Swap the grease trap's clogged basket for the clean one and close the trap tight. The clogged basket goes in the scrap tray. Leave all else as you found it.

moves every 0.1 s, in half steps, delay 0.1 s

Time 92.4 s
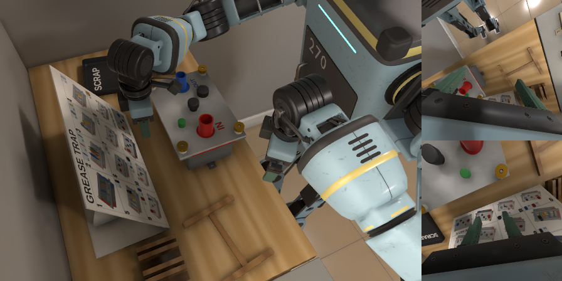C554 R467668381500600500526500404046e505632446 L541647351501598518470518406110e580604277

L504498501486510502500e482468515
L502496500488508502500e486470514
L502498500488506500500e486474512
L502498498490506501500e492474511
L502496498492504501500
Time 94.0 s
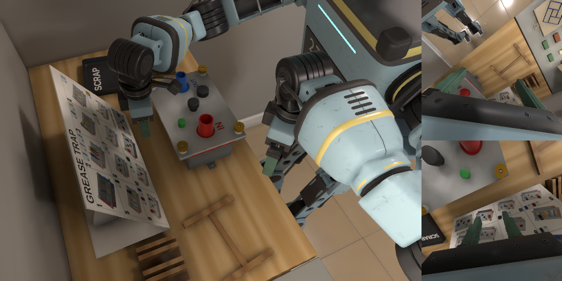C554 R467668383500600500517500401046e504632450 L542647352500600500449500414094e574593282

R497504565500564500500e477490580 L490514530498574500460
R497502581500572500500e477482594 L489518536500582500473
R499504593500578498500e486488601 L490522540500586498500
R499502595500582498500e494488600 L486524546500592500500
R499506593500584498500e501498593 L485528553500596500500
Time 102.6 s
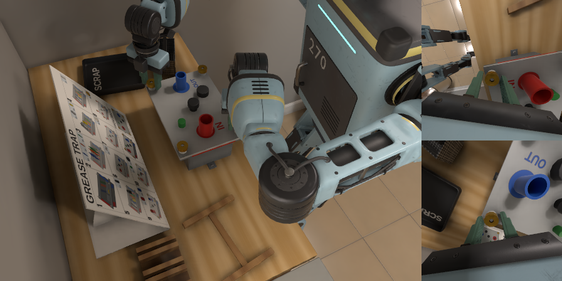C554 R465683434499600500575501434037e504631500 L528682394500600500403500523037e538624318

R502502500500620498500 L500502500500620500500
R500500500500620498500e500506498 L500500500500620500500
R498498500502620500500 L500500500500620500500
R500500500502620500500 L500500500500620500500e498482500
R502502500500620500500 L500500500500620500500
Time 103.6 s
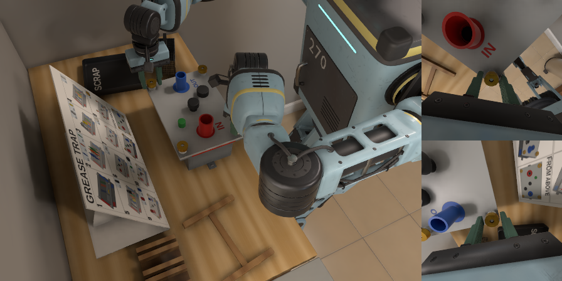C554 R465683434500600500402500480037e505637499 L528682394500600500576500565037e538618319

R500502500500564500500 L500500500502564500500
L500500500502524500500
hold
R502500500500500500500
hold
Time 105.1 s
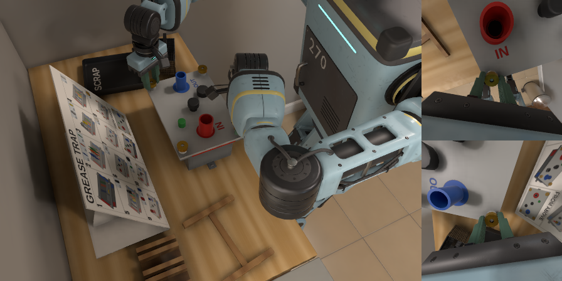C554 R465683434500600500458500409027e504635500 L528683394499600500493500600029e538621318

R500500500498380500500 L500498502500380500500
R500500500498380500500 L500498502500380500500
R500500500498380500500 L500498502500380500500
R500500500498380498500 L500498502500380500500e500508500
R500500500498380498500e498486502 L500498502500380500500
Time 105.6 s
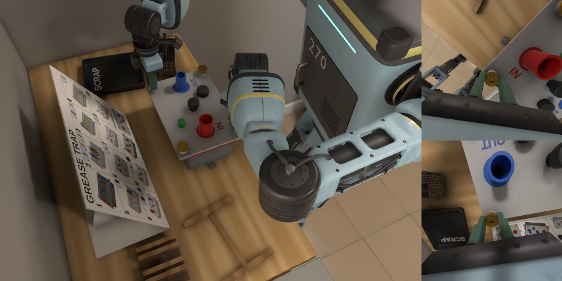C554 R465683434500600500563501422027e504632500 L528683394499600500407500538029e538624318

R500500498498380500500 L500498502500380500500
R500500498500380500500 L500498502502380500500
R500500500500380500500 L500498502502380500500
R500500500498380498500e498488502 L500498502500380500500
R502500500500378498500 L500498502500380500500
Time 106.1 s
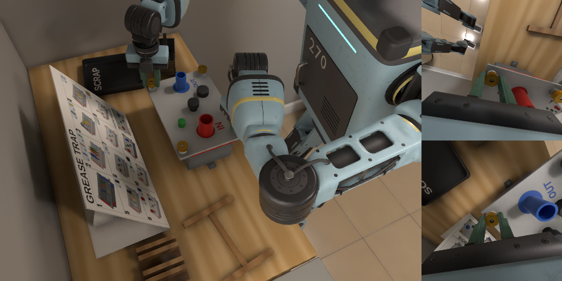C554 R465683434500600500597500522027e504629501 L528682394500600499425500434029e539628318

R502500500500380500500 L500498502500380500500e502512500
R502500498500380500500 L500498502500378500500
R502500498500380500500 L500498502500380500500
R502500498500380500500 L500498502500382500500
R502500498500380500500e498488500 L500498502500380500500e502516502
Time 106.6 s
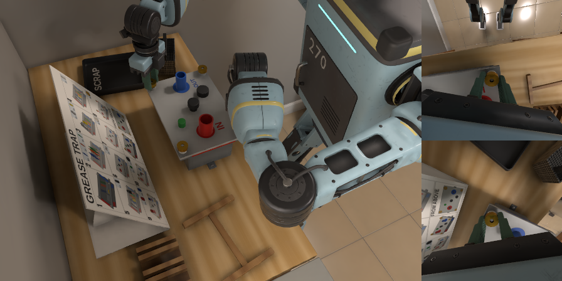C554 R465683434500600500523500597027e503627501 L528682394501600500526500403029e540633319

R502500500500380500500 L500498502500380500500
R502500500500384500500 L500498502500386500500
R502500498500396498500 L500498502500396500500
R502500498500438498500 L500498502500436500500
R502500498500476500500
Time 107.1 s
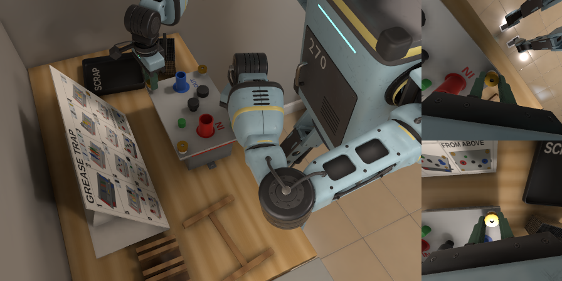C554 R465683434500600500437500577027e503626501 L528682394500600500593500463029e541638319

hold
L500498502500500500500
hold
hold
R502500500500524500510 L500498502500524500510
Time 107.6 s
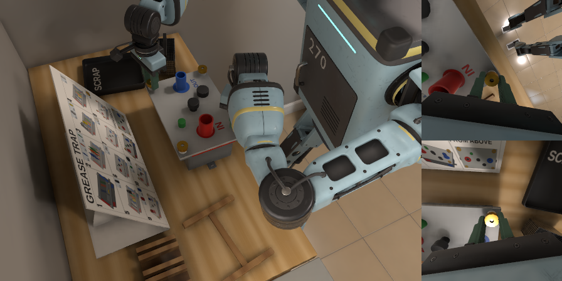C554 R465683434500600500435500576027e503626501 L528682394500600500594500465029e541638319

R502500500500550500500 L500498502500550500508e496484499
R500500500500582500500e500500500 L500500500500582500500
R498500500500606500500 L500500498500606500500
R498500500500618500500 L500500498500618500500
R500500500500618500500 L500500500500620500500
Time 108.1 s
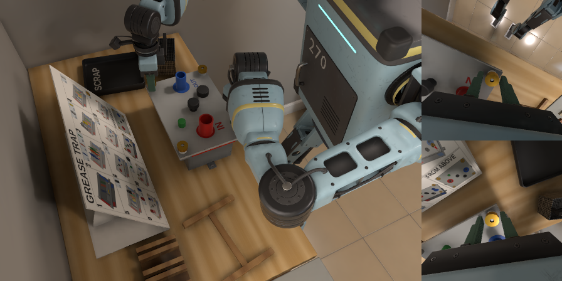C554 R465683434500600500507500600037e503627501 L528682394500600500542500409037e540634319

R500500500500620500500e500502500 L500500500500620500500
R500500500500620500500 L500500500500618500500
R500498500500620500500 L500500500500620500500e496476499
R502500500500620500500 L500500500500620500500
R500500500502620500500 L500500500500620500500
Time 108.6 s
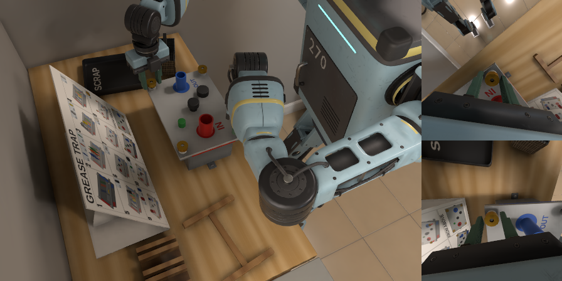C554 R465683433499600500593501538037e504628501 L528682394500600500437500422037e539628318

R500502500502620498500 L502502500500620500500
R500500500500620500500e500504500 L500500500500620500500
R500500500500620500500 L500500500500620500500
R500498500500620500500 L500500500500620500500
R500500500500620500500 L500500500500622500500e498480500
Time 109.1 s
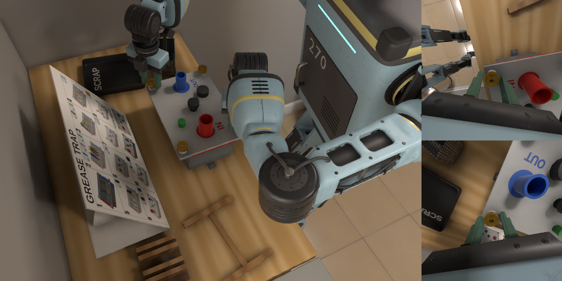C554 R465683434500600500575500434037e504631500 L528682394500600500402500522037e538625318

R500500500500620500500 L500498500500622500500
R500500500500620500500 L500500500500620500500
R500502500502620500500e500506498 L500500500500618500500
R500500500502620500500 L498500500500620500500
R500500500500620500500 L500500500500620500500
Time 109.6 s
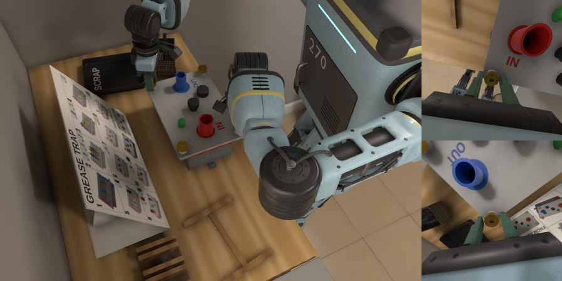C554 R465683433500600501474501404037e504633500 L528682394500600500477500597037e538621319

R500500500500620500500 L500500500500620500500e500484498
R500500500500620500500 L500500500502620500500
R500500500500618500500 L500500500502618500500
R500502500500616500500e502510500 L500502498500614500500
R500500500500604500500 L500500500500604500500
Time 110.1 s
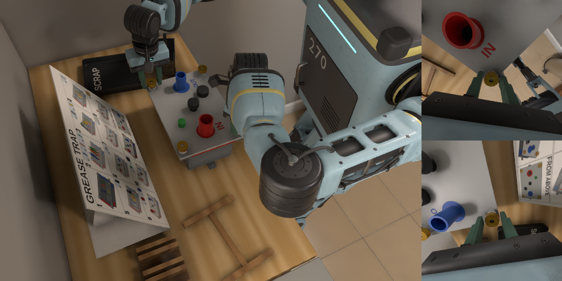C554 R465683433500600500402500480037e505637499 L528682394500600500576500565037e538618318

R500498500500564500500 L500498502500564500500
L500498500500524500500
R500500500
hold
R500500500500496500486 L500500500500496500486
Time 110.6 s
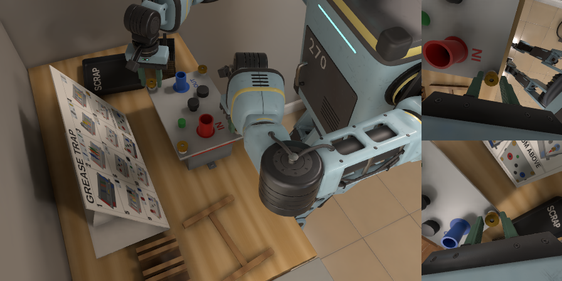C554 R465683433500600500400500508037e505638499 L528682394500600500592500540037e537618319

R500500500500478500500 L500500500500476500500
R500500500500454500500 L500500500500452500500
R500500500500420500500 L500500502500420500500e500500500
R500500500500394500500 L500500502500394500500
R500500500500382500495e497484505 L500500502500382500493
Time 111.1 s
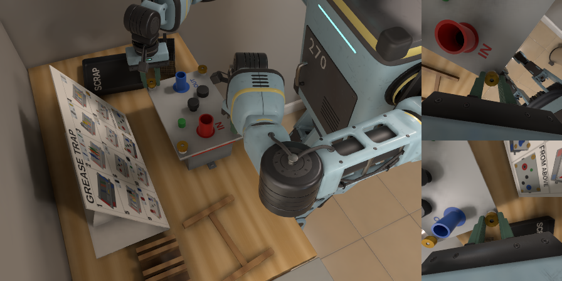C554 R465683434500600500411500454027e505636499 L528682394500600500556500583029e538618318

R500500500500380500500 L500500502500382500504
R500500500498380500500 L500500502500382500500
R500500500498380500500 L500500502500380500500
R500500500500382500500e498484502 L500500502500380500500e500506502
R500500500498380500500 L500500502500380500500
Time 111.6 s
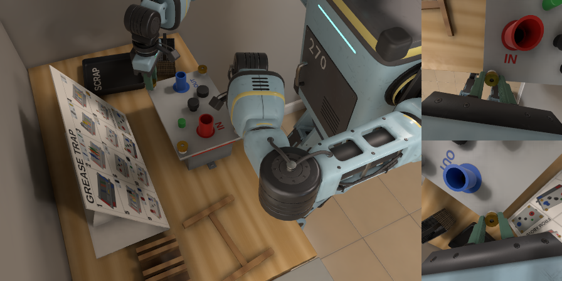C554 R465683434500600501501501400027e504633500 L528682394500600500451500587029e538622318

R500500500498380500500 L500500502500380500500
R500500500500380500500 L500500502500380500500
R500500498500380500500e498488500 L500500502500380500500
R500500498500378500500 L500500502500378500500
R500500498498380498500 L500500502500380500500e500510502
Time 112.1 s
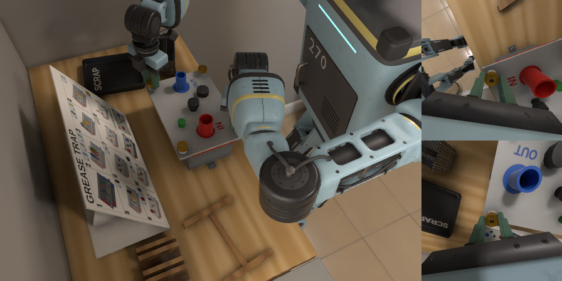C554 R465683434499600500590501457027e504630500 L528682394500600500400500494029e539625318

R500500498498380498500 L500500502500380500500
R500500498500380500500 L500500502500380500500
R502500498500380500500e498488500 L500500502500380500500
R502500498500380500500 L500500502500380500500
R502500498500380500500 L500500502500380500500e502514502
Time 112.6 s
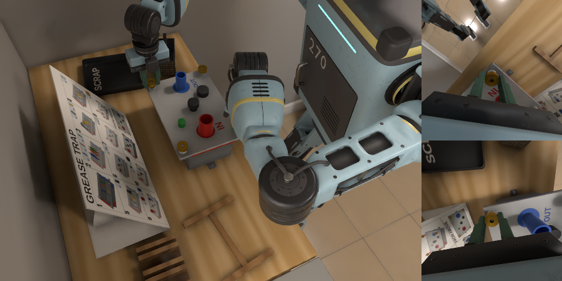C554 R465683434500600500579500562027e503628501 L528682394500600499461500408029e539630318

R502500498500378498500 L500500502500380500500
R502500498500380498500 L500500502500380500500
R502500498498380500500e498490500 L500500502500380500500
R502500498498380500500 L500500502500382500500
R502500498500384500500 L500500502500384500500e504516501
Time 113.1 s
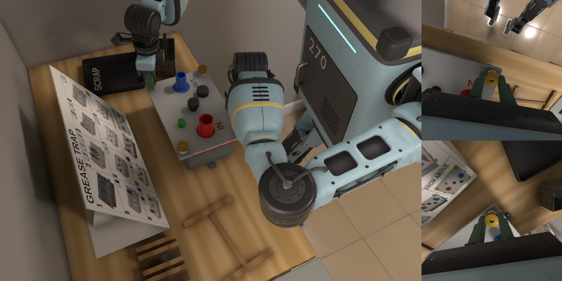C554 R465683434500600500479500598027e503626501 L528682394500600500565500424029e540635319

R502500498500396498500 L500500502500396500500
R502500500500436498500 L500500502500436500500
R502500500500476500500 L500500502500476500500
hold
hold
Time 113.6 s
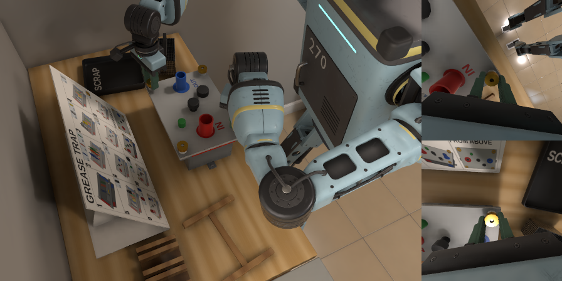C554 R465683434500600500435500576027e503625501 L528682394500600500594500465029e541637319

R502500498500524500510 L500500502500524500510
R502500498500550498500 L500500502500550500508
R502500500500582500500 L500500502500582500500
R500500502500606500500e500502502 L500500500500608500500
R498500500500618500500 L500500500500618500500
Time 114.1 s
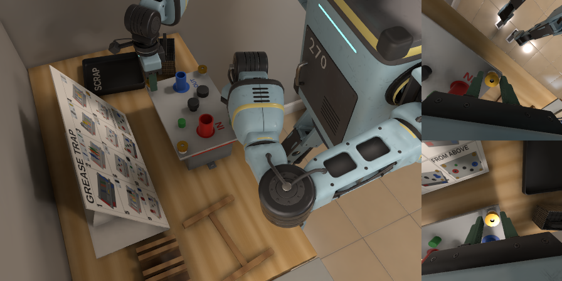C554 R465683433500600500485500599037e503626501 L528682394500600500560500420037e540634319

R498498500500620500500 L500500498500620500500
R500500500500620500500 L500500498500620500500e495476497
R500500500500620500500 L500500500500620500500
R500502500502620500500e500502498 L500500500500620500500
R500500500502620500500 L500500500500620498500
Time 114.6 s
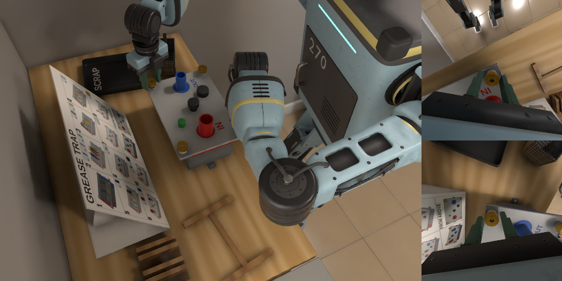C554 R465683434500600500582500557037e503628501 L528682394500600500455500410037e539629318

R500498500500620500500 L500500500500620500500
R500500500500620500500 L500500500500620500500
R500500500500620500500e500506498 L500500500500620500500
R500500500500620500500 L500500500500620500500
R500502500500620500500 L500500500500620500500e498480500
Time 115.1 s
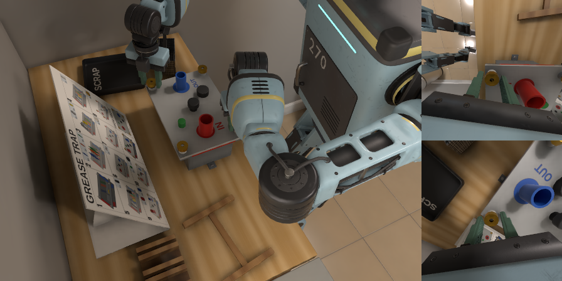C554 R465682434499600500588500452037e504630501 L528682394500600500400500500037e538625318

R500502500500620498500 L500498500500620500500
R500500500500620500500 L500500500500620500500
R502502500502620500500e500508498 L500502500500620500500
R500498500500620500500 L500500500500620500500
R500498500500620500500 L500498500500620500500
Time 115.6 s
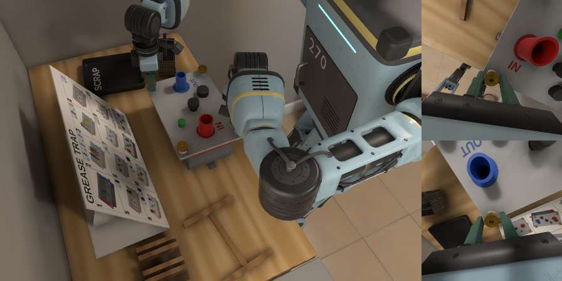C554 R465683433500600500495500400037e504633500 L528682394500600500456500590037e538622318

R500500500500620500500 L500500500500620500500e500484500
R500502500500620500500 L500500500500620500500
R500500502500620500500e502508498 L500500500500620500500
R500502500500620500500 L500502500500620500500
R500500500500616500500 L500500500500616500500
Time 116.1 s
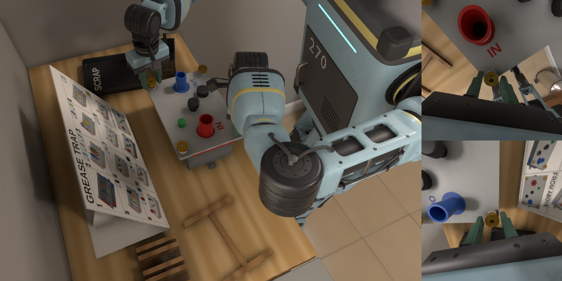C554 R465683434500600500408500460037e505636499 L528682394500600500561500579037e538618319

R500500500500604500500 L500500500500602500500
R500500500500562500500 L500500500500562500500
R500500500500522500500 L500500500500524500500
hold
hold
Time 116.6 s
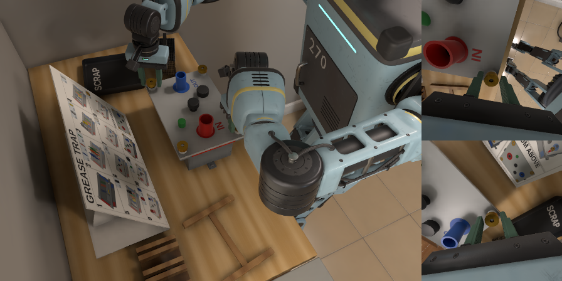C554 R465683434500600500400500509037e505638499 L528682394500600500592500540037e537618319

R500500500500476500486e496490501 L500500500500476500486
R500500500500450500500 L500500500500450500500e500498498
R500500500500420500500 L500500500502420500500
R502500500500394500500 L502500500500394500500
R500500500500382500500 L502500500500382500500
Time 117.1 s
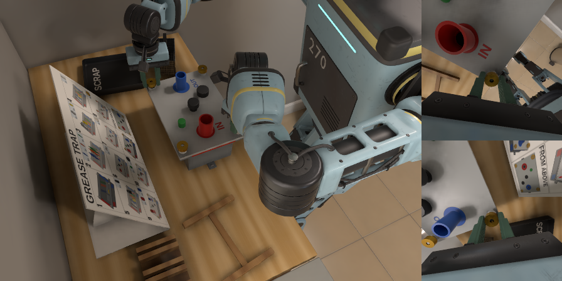C554 R465683434500600500411500455028e505636499 L528682394499600500557500582029e538618319

R500500500500380500494e497484505 L502498500500380500493e500508498
R502500500500380500500 L502498500500380500504
R502500500500380500500 L502498502500380500500
R502498500500380498500 L502498502502380500500e502508500
R502498500500380498500 L502498502502380500500
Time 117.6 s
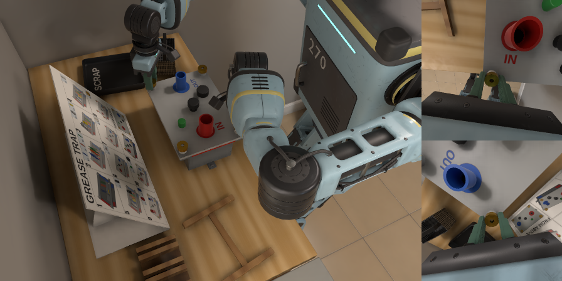C554 R465683434500600501501501400028e504633500 L528682394500600500451500587029e538621318

R500498500498380500500 L502498502500380500500
R500498500498380500500e498486502 L502498502500380500500
R500498500500380500500 L502498502500380500500
R502498500500380500500 L500498502500380500500
R502498500498380500500 L500498502500380500500e500510500
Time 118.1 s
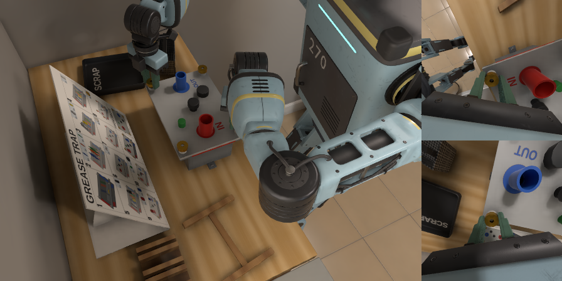C554 R465682434500600500590500457028e504630500 L528682394500600499400500494029e538625318

R502498500500380500500e496488503 L500498502500380500500
R500500500500382500500 L500498502500380500500
R500500500500380500500 L500498502500380502500
R500500500500380500500 L500498502500380500500
R500500500500378500500e500488500 L498498502500380500500e504512501
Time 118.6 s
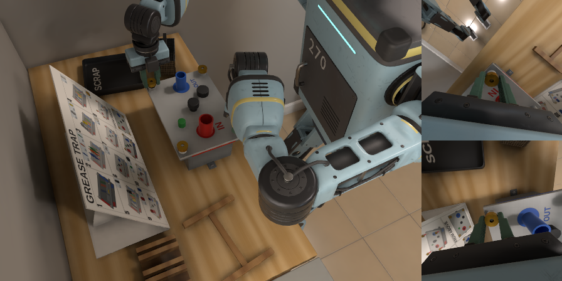C554 R465682434500600500578500562027e503628501 L528682394501600500461500408029e539629318

R500500500500380500500 L498498502500380500500
R500500500500382500500 L498498502500380500500
R500500500498380500500 L498498502500380500500
R500500500498380500500e498490500 L498498502500380500500e502516502
R500498498500384500500 L498498502500384500500
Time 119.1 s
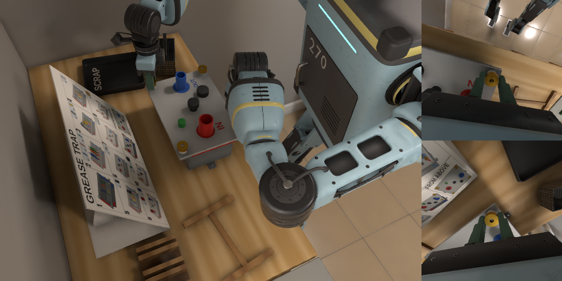C554 R465682434500600500479500598027e503626501 L528682394500600500565500424029e540634319

R500498498500396500500 L500498500500396500500
R500500498498436500500 L500498500500436500500
R500500498500476500500 L500498500500478500500
L500498500500496500500
hold
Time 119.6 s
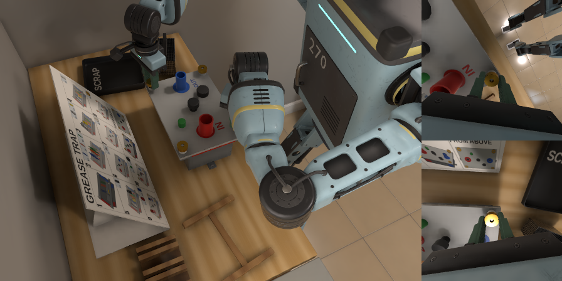C554 R465682434500600500435500576027e503625501 L528682394500600500593500464029e541637319

hold
R500500498498524500510 L500498500500522500510
R500500498500550500500 L500498500500550500508
R500500500500582500500e500500500 L500498500500582500500
R500500500500606500500 L500502500500606500500
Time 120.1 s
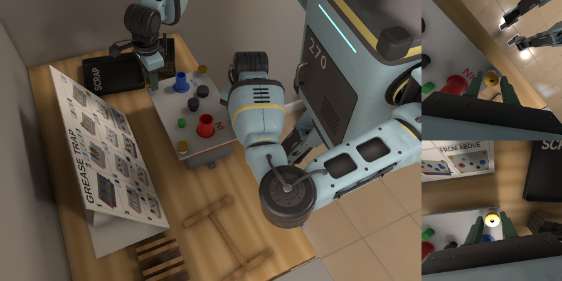C554 R465682433500600500464500593037e503625501 L528682394500600500576500435037e540635319

R500500502500618500500 L500502500500616500500e494476499
R500500502500620498500 L500500500500618500500
R500500500500620500500 L500498500500620500500
R500500500500620500500e500502500 L500500500500620500500
R502500500502620500500 L500500500500620500500
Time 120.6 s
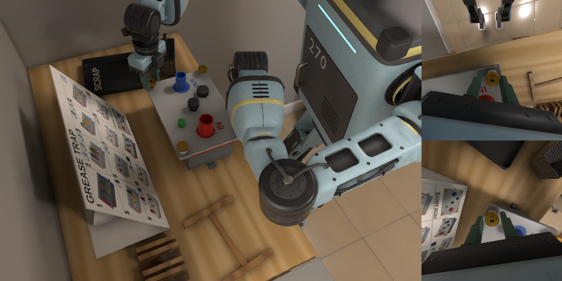C554 R465682433500600500567500574037e503627501 L528682394500600500477500403037e539630318

R500498500502620500500 L500500500500622500500
R500500500500620500500 L500500500500620500500
R500500500500620500500 L500500500500620500500e496480501
R500500500500620500500 L500500500500620500500
R500500500500620500500e500504498 L500500500500620500500
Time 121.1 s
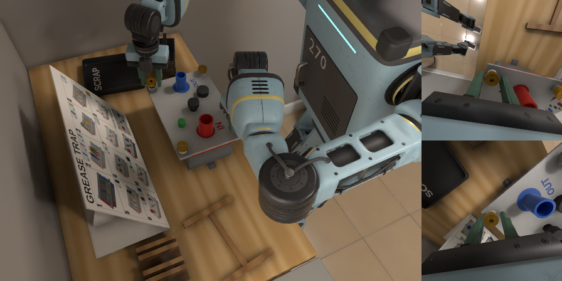C554 R465682433500600500596500473037e504630501 L528682394500600500402500478037e538625318

R500502500500620500500 L500500500500620500500
R500498500500620500500 L500498498500620500500
R500500500500620500500 L500500500500620500500
R500500500500620500500e502506498 L500500500500620500500e498482500
R500500500500620498500 L500500500500620500500
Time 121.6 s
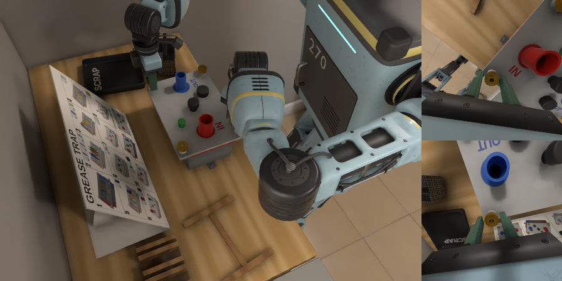C554 R465682434500600500518500402037e504632500 L528682394500600500437500578037e538622319

R500500500500620500500 L500500500500620500500
R500502500502622500500 L500502500502620500500
R500500500500620500500e500508498 L500500500502620500500
R500498500500620500500 L500498500500620500500
R500500500500618500500 L500498500500618500500e498484502
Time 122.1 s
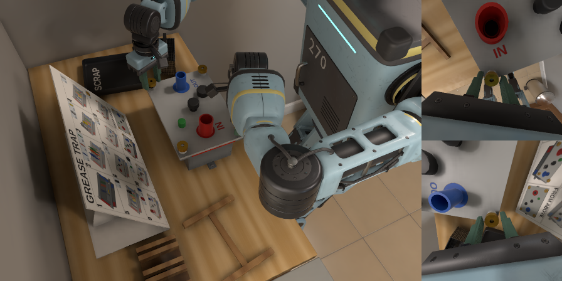C554 R465682433500600500419500441037e504635500 L528682394500600500542500591037e538619318

R500500500500614500500 L500500500500614500500
R500500500500602500500 L500500500500604500500
R500502500502564500500 L500500500500566500500
R500500500500524500500
R500500500500504500500
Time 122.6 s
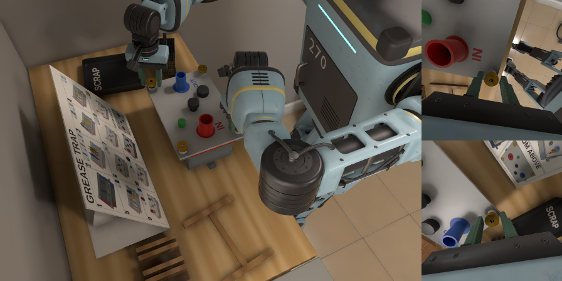C554 R465682433500600500400500509037e505638499 L528682394500600500591500540037e537617319

hold
R500500500500496500486 L500500500500496500486
R500500500500478500500 L500500500500480500500
R500500500500454500500e498488502 L500500500500456500500
R502500500500424500500 L500500500500424500500
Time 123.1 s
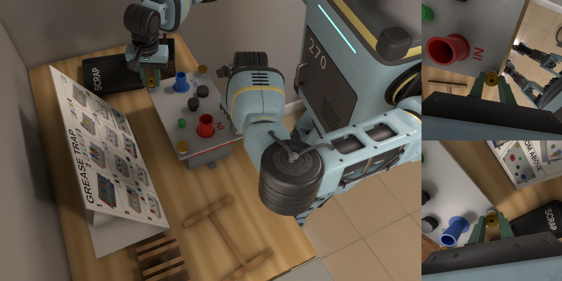C554 R465682434500600500400500492027e505636499 L528682394500600500584500554029e538617319

R500500500500400500500 L500500500500400500500
R500500500500390500495 L500500500500388500493e500506498
R500500500498388500500 L500500500500386500504
R502500500500386500500e497486505 L502500502500386500500
R502500500500386500500 L502500502500388500500
